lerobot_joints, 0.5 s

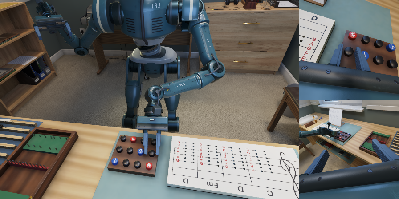R joints -19 41 74 134 -65 85 -27, 294 -360 1099, 75 59 -31, 64 -76 10, 110. L joints 48 21 -65 85 2 -66 -112, 632 98 807, 81 5 -58, 6 -100 0, 30. Torso joints 342. Base. Camera 1001 184 1349, -76 -16 -63, -16 99 -6
{"right_j1.pos": -18.9, "right_j2.pos": 41.4, "right_j3.pos": 73.9, "right_j4.pos": 134.5, "right_j5.pos": -65.3, "right_j6.pos": 85.3, "right_j7.pos": -26.6, "right_grip.pos": 100, "left_j1.pos": 48.1, "left_j2.pos": 21.0, "left_j3.pos": -64.7, "left_j4.pos": 85.2, "left_j5.pos": 2.2, "left_j6.pos": -66.1, "left_j7.pos": -112.5, "left_grip.pos": 28, "t1.pos": 342.1, "forward.pos": 0.0, "left.pos": 0.0, "turn_left.pos": 0.0}

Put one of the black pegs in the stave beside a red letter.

{"right_j1.pos": -18.9, "right_j2.pos": 41.4, "right_j3.pos": 73.9, "right_j4.pos": 134.5, "right_j5.pos": -65.3, "right_j6.pos": 85.3, "right_j7.pos": -26.6, "right_grip.pos": 100, "left_j1.pos": 48.1, "left_j2.pos": 21.0, "left_j3.pos": -64.7, "left_j4.pos": 85.2, "left_j5.pos": 2.2, "left_j6.pos": -66.1, "left_j7.pos": -112.4, "left_grip.pos": 0, "t1.pos": 342.1, "forward.pos": 0.1, "left.pos": 0.1, "turn_left.pos": 0.0}
